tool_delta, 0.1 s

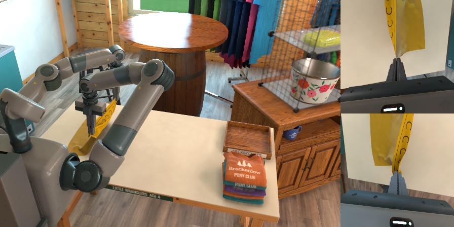R -347 882 1175, -9 100 3, 97 9 -23, 2. L -273 863 1451, -9 100 2, -97 -9 23, 2. Base. Camera 1045, 1 55 83, 100 -2 0

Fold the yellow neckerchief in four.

R500514503499499500501 L499485503500500500498 B500500500
